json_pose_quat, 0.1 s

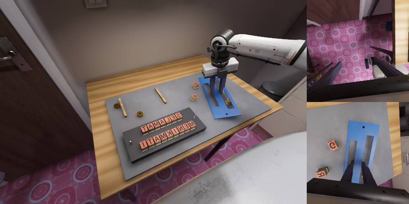R 427 -522 39, -12 -25 -96, -42 -86 28, 30. L 350 330 140, 0 0 -100, 1 -100 0, 128. Base. Head -25 47. Camera 142 -34 461, 62 -29 -73, -42 -91 0
{"right": {"position": [0.427, -0.522, 0.039], "rotation": [0.136, 0.965, -0.223, -0.031], "gripper": 0.030}, "left": {"position": [0.350, 0.330, 0.140], "rotation": [0.001, 1.000, 0.003, -0.001], "gripper": 0.128}, "base": [0.000, 0.000, 0.000], "head": [-0.438, 0.820]}

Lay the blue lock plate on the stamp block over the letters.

{"right": {"position": [0.427, -0.522, 0.041], "gripper": 0.000}, "head": [-0.436, 0.820]}
